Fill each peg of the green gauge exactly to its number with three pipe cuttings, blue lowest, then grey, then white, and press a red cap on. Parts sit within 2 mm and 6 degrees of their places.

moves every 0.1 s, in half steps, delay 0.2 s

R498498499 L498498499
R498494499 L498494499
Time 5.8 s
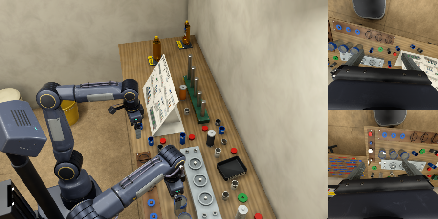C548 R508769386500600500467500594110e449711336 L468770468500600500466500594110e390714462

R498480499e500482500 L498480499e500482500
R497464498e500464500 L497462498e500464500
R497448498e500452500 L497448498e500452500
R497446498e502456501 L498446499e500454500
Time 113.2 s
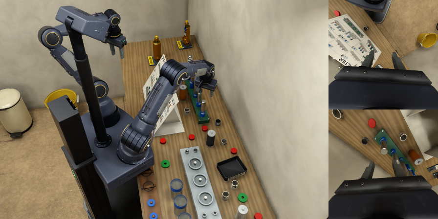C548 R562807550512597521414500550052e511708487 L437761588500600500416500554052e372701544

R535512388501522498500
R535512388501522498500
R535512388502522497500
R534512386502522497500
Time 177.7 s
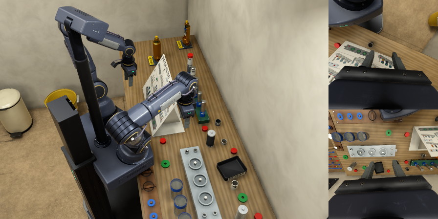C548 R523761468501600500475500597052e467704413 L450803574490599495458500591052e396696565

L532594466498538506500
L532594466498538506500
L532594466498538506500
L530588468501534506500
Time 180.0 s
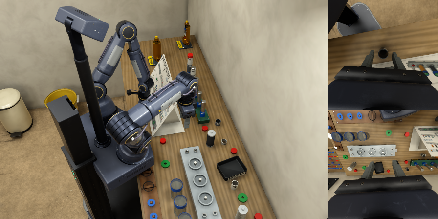C548 R523761468500600500475500597052e467704413 L463848561479598501508500600052e456717579

L497514500
L498504499500500500462
hold
hold
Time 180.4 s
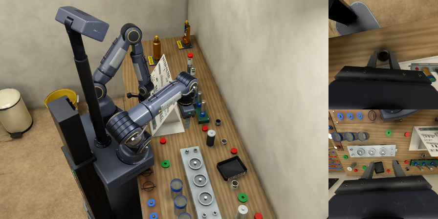C548 R523761468500600500475500597052e467704413 L463851561479598502508500600031e459719578

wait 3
R511514493500506497500 L503474500498502499500
R527534488502514494500 L509444502498504499500
R545556482502524491500 L523416503500508500500
R557570476502530488500 L537406504500512500500
R565578473500532487500 L551402507499516502500
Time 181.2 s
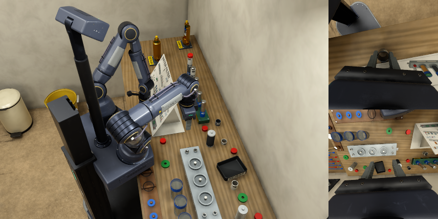C548 R527766466503600501481500598052e467703415 L464844561480598502510500600031e450713579

R569582471501534486500 L554404509499518502500
R571584472501536486500 L557404509500520500500
R571584472498536486500 L558404508500520500500
R572584470497536485500 L559402509500520500500
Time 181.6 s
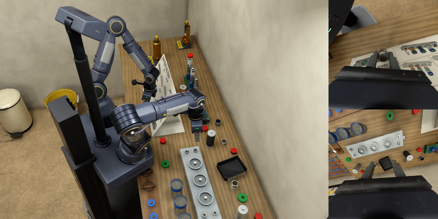C548 R541782461511599500504500600052e472699423 L475824563480598504521501598031e438706578

R570586469497536485500 L559402509500520500500
R572586468497536485500 L558402508500520500500
R572584468496536486500 L558402508500520500500
R572582468496536486500 L558404508500520500500
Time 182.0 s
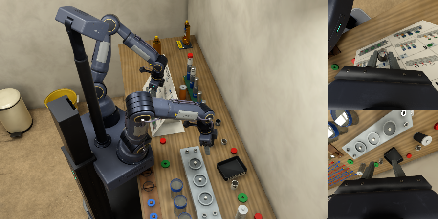C548 R558802454520598493532500595052e488696436 L488802565481598507536500593031e435704576

R570584469494536485500 L558406510500520500500
R569584468493534487500 L557422509500520500500
R569582468492534488500 L557440509501520498500
R568582469492536488500 L568466511503524500500
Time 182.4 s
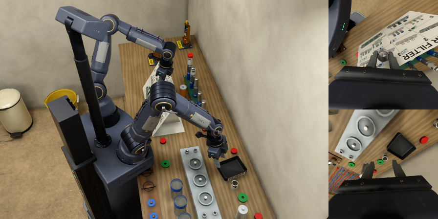C548 R570817448525596484552500585052e509702451 L499785566482598509547501588031e437704575

R564578471492534488500 L583486512502526501500
R554566477493528489500 L590510512500530500500
R541548481495520493500 L590526512501530498500
R519524489 L583544512501528498500e577556503
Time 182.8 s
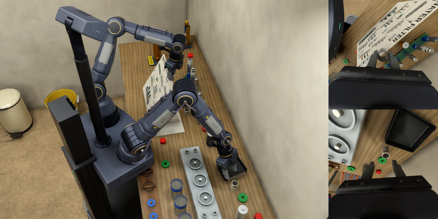C548 R585835441527592472572500569052e527715465 L517780569483598512564501577031e450710574

R505508497498504499500 L583562512501528498500
L583572512500528497500
L583572512500528497500
L584574513500528497500
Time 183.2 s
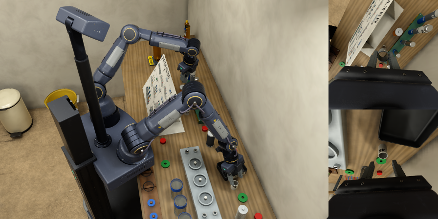C548 R588839440526591469576500565052e531719468 L532789571486598516576501565031e465722573

L580570512501528498500
L568562511501524498500
L552546508501518498500
L528524504500510497500
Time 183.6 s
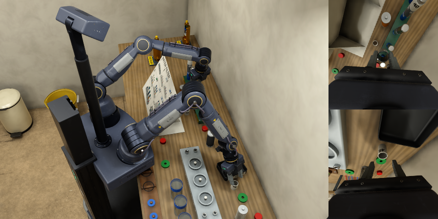C548 R588838440526591469576500565052e531719468 L549804573489598517587501549031e479737569

L509508502
hold
hold
hold
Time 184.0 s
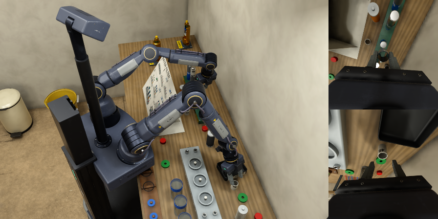C548 R588838440526591469576500565052e531719468 L555809573491598518590500543031e482741567

hold
R497496500
R496496499
hold
hold
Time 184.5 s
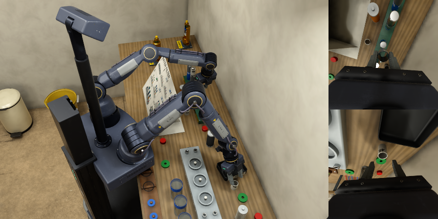C548 R588838440526591469576500565052e530719468 L555809573491598518590500543031e482741567

hold
R497496500501500498500 L489508517502500501500
R498498499 L482516529
R498508499 L481522531
R499518502 L488522516
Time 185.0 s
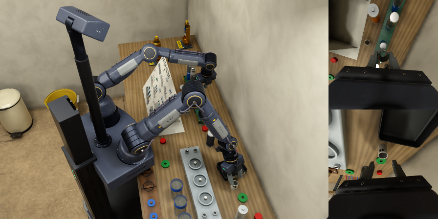C548 R588838440527591470576500565052e530718467 L553810576491598519590500543031e481741569

R498524503 L492528507
R499524502 L496530502
R497524500 L497546500
R497524500 L497562500
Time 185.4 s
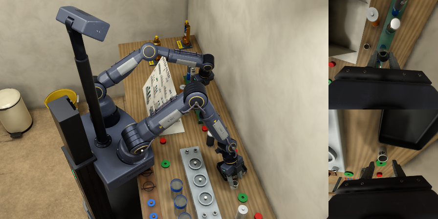C548 R588843440527591470576500565052e533722469 L552816579491598519590500543031e481742571

R497520500 L497574500
R499516502500500500460 L497570500501500498500
R497514500500500500460 L497550500
R497512500500500500460 L497528500500500500521
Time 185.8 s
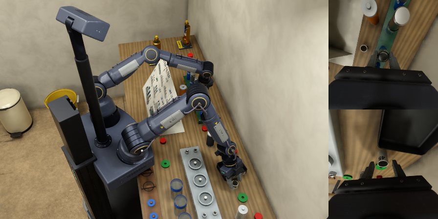C548 R588848440527591470576500565052e536725471 L552831579491598519590500543031e483748572

R497506500 L497508500
R499500502501500498460
R499498502500500500468
hold
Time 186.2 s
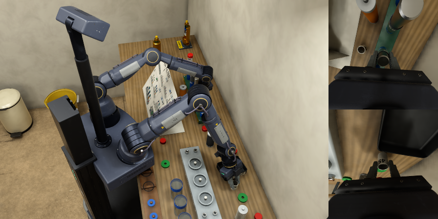C548 R588849440527591470576500565031e537727471 L552834579491598519590500543035e483750572

hold
hold
hold
R497468500 L497470500501500498500
R495438503 L497438500
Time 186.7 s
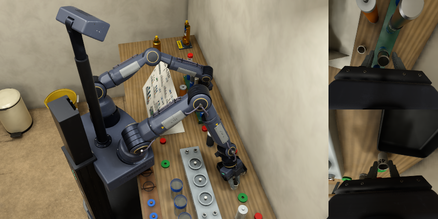C548 R588849440526592469576500565031e537727471 L552834579490598519590500543052e483750572

R492420519500494497500 L493406499501498498500
R488424541498486499500 L487396500498494499500e480458502
R483436573500476500500 L469400504498486499500e469450514
R475450595500470500500 L449412506498476499500
